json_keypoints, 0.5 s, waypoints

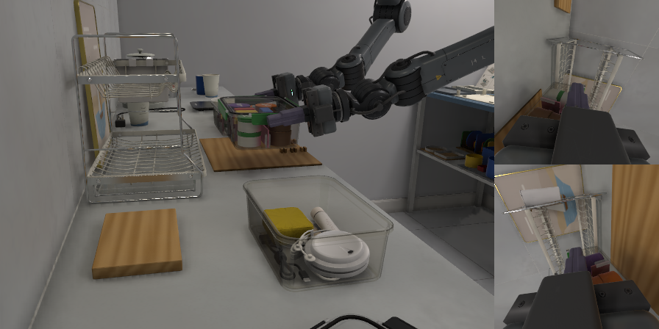R 361 -232 142, 98 1 -20, -20 -1 -98, 0. L 377 41 142, 97 -11 -20, 20 -3 98, 0. Base. Camera 631 916 324, -21 -93 -29, -98 22 0
{"right": {"points": [243.9, -233.0, 165.7, 363.5, -232.3, 151.4, 359.4, -232.5, 131.8]}, "left": {"points": [260.1, 53.2, 166.1, 379.0, 40.3, 152.1, 375.0, 40.8, 132.5]}, "base": [0.0, 0.0, 0.000]}

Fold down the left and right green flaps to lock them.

{"right": {"points": [245.4, -229.2, 168.7, 364.9, -222.2, 155.4, 361.0, -222.0, 135.6]}, "left": {"points": [261.0, 34.3, 170.1, 379.1, 14.5, 157.0, 375.3, 14.7, 137.4]}, "base": [0.0, 0.1, 0.000]}
